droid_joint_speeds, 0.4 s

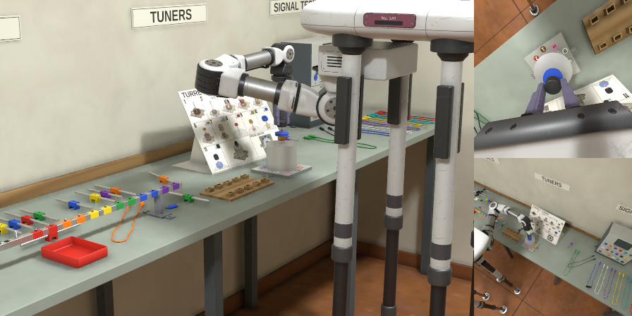R joints -32 100 77 126 74 94 103, 552 -204 172, 0 0 -100, 32 95 0, 30. Torso joints 567. Base. Camera -783 1833 659, 58 -78 -24, -80 -60 -1

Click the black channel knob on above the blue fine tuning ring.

[0.00, -0.04, 0.08, 0.03, 0.08, -0.05, -0.01, 0.83, 0.000, 0.000, 0.000, 0.000]
